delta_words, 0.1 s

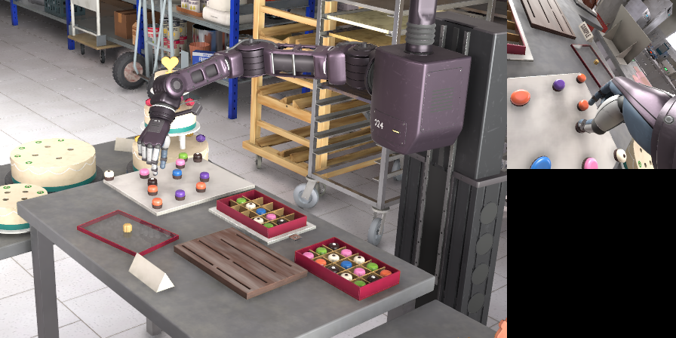R -207 762 1902, 1 100 0, -31 0 -95, 19, tips 13 17 105, 13 61 106, 5 36 62, -8 34 55, -18 33 50. Base. Camera 828, 1 37 93, 100 -3 0

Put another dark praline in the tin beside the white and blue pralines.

R left 15 down 7 away 11 cw 1 tipleft 1 open 1t500500500i500500500m500500499r500500499l500500500
